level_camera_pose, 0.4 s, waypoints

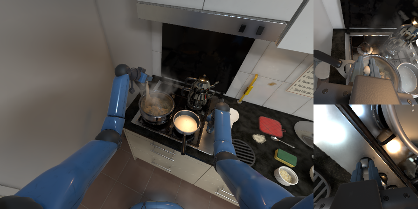R 359 824 473, 0 100 0, -57 0 82, 16. L -48 543 667, 50 64 59, 77 -1 -64, 14. Base. Head 0 50. Camera 911, 0 77 64, 100 0 0
R590706368500600500443500582016 L488636417550564559577499436014 B500500500 E500500

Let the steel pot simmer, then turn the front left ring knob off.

R590706368500600501443499582000 L486636409549564559577500436000 E501500
